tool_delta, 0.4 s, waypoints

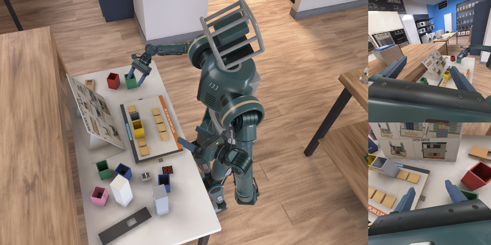R -270 1285 1262, -50 68 -54, -74 0 67, 76. L 40 904 624, -80 7 59, 56 43 71, 110. Base. Camera 1411, 2 80 60, 100 -2 0

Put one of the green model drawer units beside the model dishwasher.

R452569453460501536500 L500500500 B500500500
